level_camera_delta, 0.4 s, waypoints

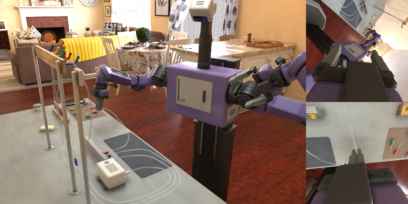R -309 531 1336, -18 98 2, -68 -14 72, 5. L 303 271 828, -63 54 56, -59 -80 11, 94. Base. Camera 674, 0 35 94, 100 0 0

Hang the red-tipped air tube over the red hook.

R518351421508452525495 L500500500 B500500500
